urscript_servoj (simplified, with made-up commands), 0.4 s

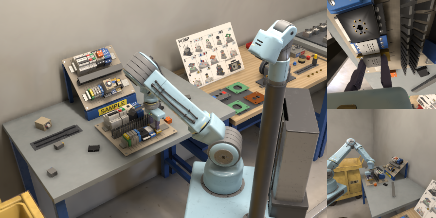R joints 3 46 -54 118 -111 -54 -123, 393 -294 54, 0 1 -100, 72 -69 0, 35. Torso joints 529. Base. Camera 60 1122 1089, 16 -82 -55, -98 -18 -3
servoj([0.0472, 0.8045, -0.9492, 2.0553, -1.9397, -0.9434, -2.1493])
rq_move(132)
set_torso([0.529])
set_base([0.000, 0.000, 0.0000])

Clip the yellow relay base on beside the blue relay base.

servoj([0.0663, 0.8275, -0.9160, 2.0548, -1.9126, -0.9259, -2.1722])
rq_move(164)
set_base([0.000, 0.000, -0.0001])
